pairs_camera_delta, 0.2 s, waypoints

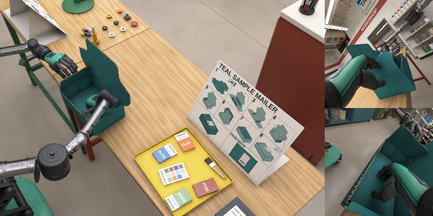R -292 30 1510, -1 62 79, -68 -58 45, 47, tips 15 16 125, 21 77 125, 4 78 125, -12 78 121, -27 80 109. L -421 -138 1531, 60 76 27, -55 14 82, 44, tips 16 -25 126, 20 -79 127, 4 -91 125, -12 -93 121, -27 -95 107. Base. Camera 2048, 0 -61 -79

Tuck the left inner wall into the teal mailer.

R: position x=+0 y=+10 z=+10 rotation rx=-0.6 ry=-0.5 rz=+0.1 grip=+1 thumb thumb_x=+1 thumb_y=+2 thumb_z=+1 index index_x=+0 index_y=+0 index_z=+1 middle middle_x=+0 middle_y=+4 middle_z=+2 ring ring_x=+0 ring_y=+0 ring_z=+0 little little_x=+0 little_y=+0 little_z=+0 | L: position x=+17 y=+13 z=-5 rotation rx=-1.5 ry=+2.5 rz=-0.4 grip=+11 thumb thumb_x=-1 thumb_y=+13 thumb_z=-2 index index_x=+1 index_y=-2 index_z=-2 middle middle_x=+0 middle_y=+9 middle_z=+0 ring ring_x=+0 ring_y=+12 ring_z=+0 little little_x=+0 little_y=+10 little_z=+2
